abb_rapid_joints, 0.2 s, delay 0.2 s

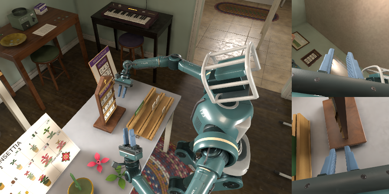R joints 85 32 -90 51 -57 71 -70, 628 -178 858, 8 59 -80, 99 -14 -1, 21. L joints 57 71 -80 111 -125 -71 77, 431 223 1086, 24 -58 78, -82 30 48, 30. Torso joints 298. Base. Camera 212 730 1893, 18 -66 -73, -97 -26 0
T_ROB_R: MoveAbsJ [85.1,32.1,-90.0,50.6,-57.1,70.9,-70.5], vmax, fine, tool0;
T_ROB_R: g_MoveTo 21.4;
T_ROB_L: MoveAbsJ [57.2,71.3,-80.0,110.7,-124.6,-71.0,76.7], vmax, fine, tool0;
T_ROB_L: g_MoveTo 30.0;
Set_torso [298.4];
Set_base [0.0,0.0,0.0];

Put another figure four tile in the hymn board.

T_ROB_R: MoveAbsJ [88.7,48.2,-90.6,67.0,-57.4,73.6,-68.2], vmax, fine, tool0;
T_ROB_R: g_MoveTo 49.7;
T_ROB_L: MoveAbsJ [57.1,71.2,-80.1,110.6,-124.6,-71.1,76.6], vmax, fine, tool0;
